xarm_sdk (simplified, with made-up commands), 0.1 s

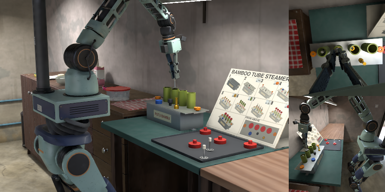R 613 169 1018, 22 3 -97, 14 -99 0, 10. Base. Camera -650 -1540 1283, 53 83 -17, 84 -54 -1
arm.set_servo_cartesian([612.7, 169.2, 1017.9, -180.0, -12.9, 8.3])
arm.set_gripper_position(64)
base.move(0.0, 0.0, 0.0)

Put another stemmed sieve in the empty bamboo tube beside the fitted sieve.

arm.set_servo_cartesian([612.7, 169.2, 1016.9, -180.0, -12.9, 8.3])
arm.set_gripper_position(48)
base.move(-0.1, 0.1, 0.0)
